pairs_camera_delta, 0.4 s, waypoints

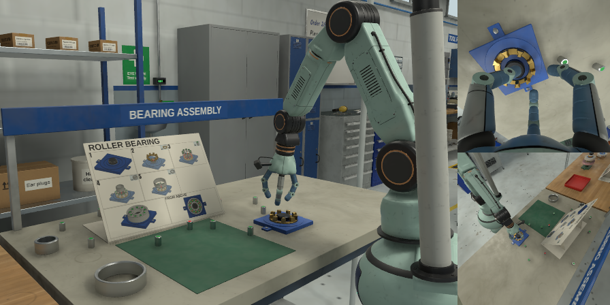R 159 145 1334, -11 95 28, 13 -27 95, 51, tips 0 -32 147, 30 17 147, -30 17 147. Base. Camera 1327, 1 -99 -17

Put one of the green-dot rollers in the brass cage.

position x=-27 y=-5 z=+49 rotation rx=+3.3 ry=-0.3 rz=+2.0 grip=-15 thumb thumb_x=+0 thumb_y=+4 thumb_z=-1 index index_x=-6 index_y=-3 index_z=-1 middle middle_x=+6 middle_y=-4 middle_z=-1 | base forward=+0 left=+0 turn_left=+0.0
